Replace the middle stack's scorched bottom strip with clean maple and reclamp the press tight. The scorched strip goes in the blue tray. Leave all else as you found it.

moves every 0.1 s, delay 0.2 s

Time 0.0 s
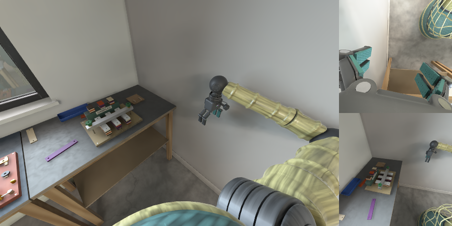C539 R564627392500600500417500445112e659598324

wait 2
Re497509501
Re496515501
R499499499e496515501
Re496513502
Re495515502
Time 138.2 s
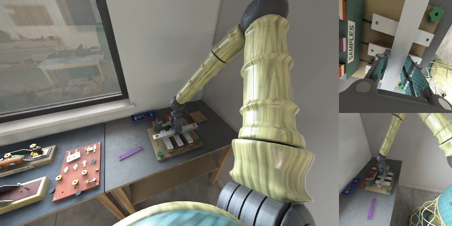C539 R515661400500600500537500407036e573504366

R500508499
R500509499
R499507499
R499504499e497505503
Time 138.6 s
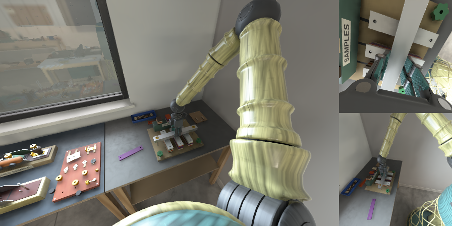C539 R515666399500600500537500407036e570506368

R499501498e499503501
Re501502501
hold
R500498499
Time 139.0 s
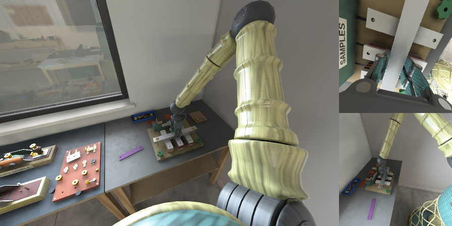C539 R514669400500600500537500407036e568507370

hold
R500496499
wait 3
R499499499500500500512
hold
hold
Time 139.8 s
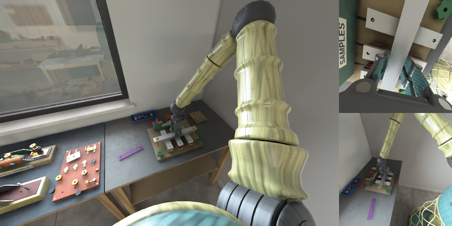C539 R515669399500600500537500407036e568507370

hold
hold
R500496500
R500490499
R499480498501500500503
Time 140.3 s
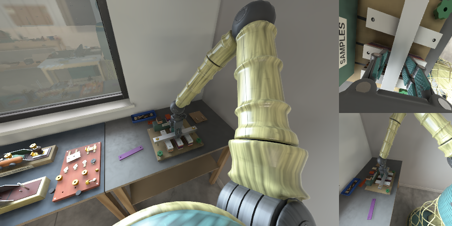C539 R514669400500600500537500407048e568507370

R497472496501500500503
R488472486
R478478474e488481488
R469487465
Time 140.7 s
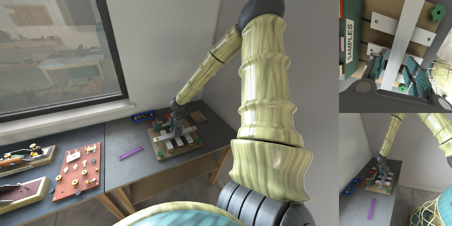C539 R514661399500600501537501407051e571502366

R465494461
R465503459
R466511460e444494498
R469521465e438502501
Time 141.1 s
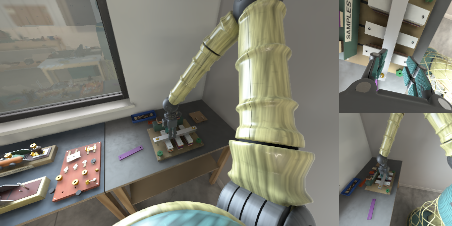C539 R502655386500600501537501407051e559493361

R474530470e431509502
R482532479e438513502
R491527489e454515502
R497518496e473511502
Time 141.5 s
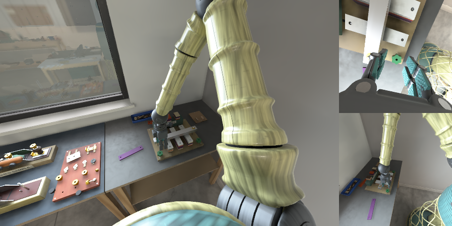C539 R489663370500600501537501407051e531493361

R500509500e487506501
R501503500e495502500
R500500500e500501500
Re501500500
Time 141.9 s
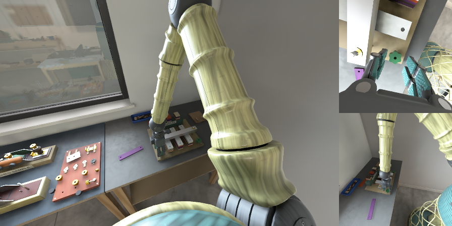C539 R487672367500600500537500407051e517498361

hold
hold
R500500500
hold
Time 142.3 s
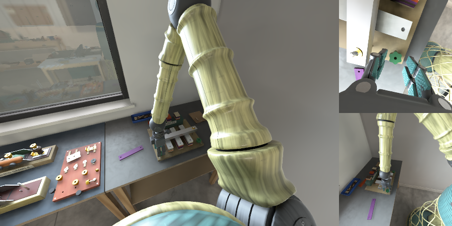C539 R487672368500600500537500407051e517498361

hold
hold
R501500500
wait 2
R500505500
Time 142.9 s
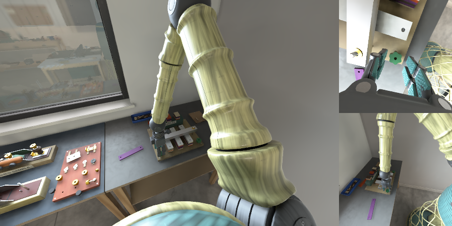C539 R487672368500600500537500407051e517498361

R501512501500499500500
R500517501
R499518500
R500512500
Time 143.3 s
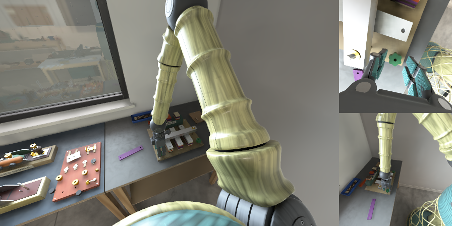C539 R488675368500600500538500407051e514500362

R500506499
hold
hold
R500500500
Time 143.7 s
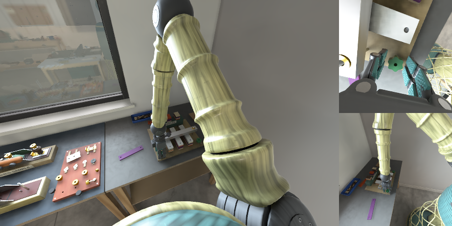C539 R488680368500600500538500408051e506504362

R500500500500500500474
hold
hold
hold
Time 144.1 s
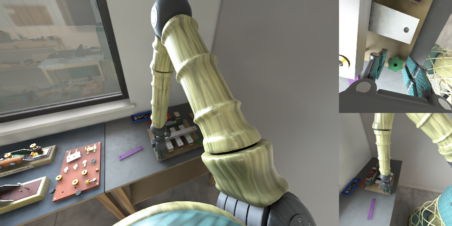C539 R488680368500600500538500408049e505504361

hold
hold
R500494499
R500487499
R500475500
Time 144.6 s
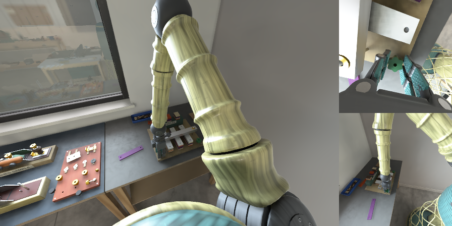C539 R488680368500600500538500408035e505504361

R500465501500497500500
R498457506500487500500e565478499
R496456511499475500500e572485501
R494464516499463500500e574500508
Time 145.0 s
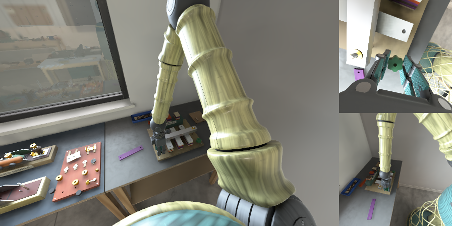C539 R488670368500600501540501408035e519497361

R494474520499455500500e568514514
R493483523500452500500e554522516
R493489522500452500500e542524515
R493496521500453500500e530525515
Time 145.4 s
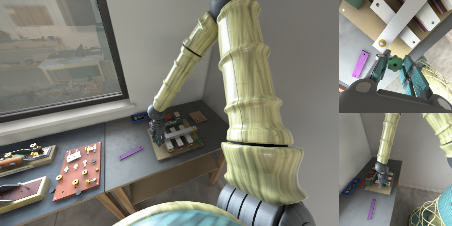C539 R485655375500600500579500439035e549495364

R493501520500456500500e521525514
R495507515500466500500e511521512
R497511510501479501500e503516509
R498510504501490501500
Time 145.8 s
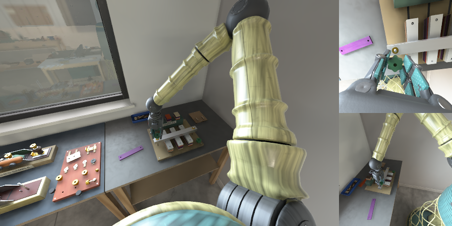C539 R483652384500600499600500503035e563506370

R499505500
hold
R500500499500500500500
hold
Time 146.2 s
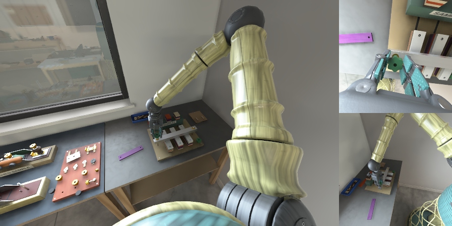C539 R482656386500600500597500523035e564510373

hold
hold
hold
R499500500
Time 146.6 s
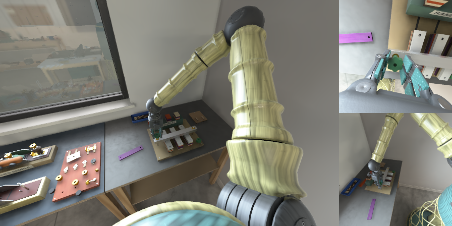C539 R482656386500600500597500523035e564511373

R499501502
R499502503
R500503502
R500504500
R500504499
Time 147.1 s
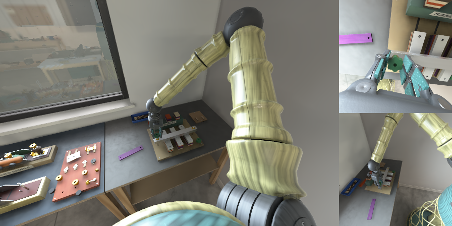C539 R482657387500600500597500523035e563511373

R500504499
R500505500
R500504500
R500500500
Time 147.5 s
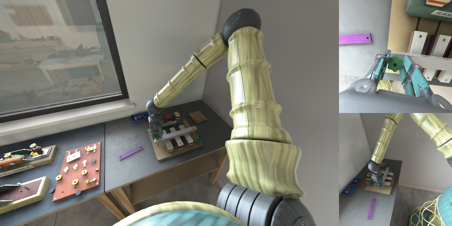C539 R482659387500600500597500523035e562512374

hold
hold
hold
hold
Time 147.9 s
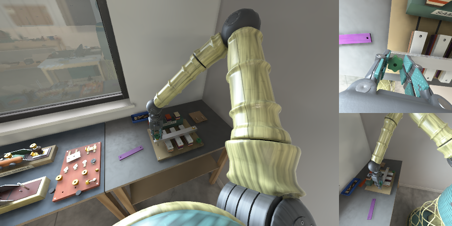C539 R482659387500600500597500523035e562512374

hold
R500500500500520500500
R500501500500541500500
R500501500500551499500e476483492
R500501499500554499500
R501501499500557500500
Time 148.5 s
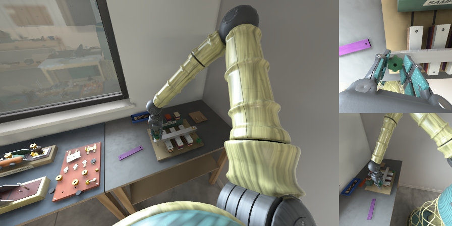C539 R482659387500600500600500494035e558509373

R500500499500558499500e463479486
R500500498500558499500
R500500498500558499500
R499500498500558499500e457483483
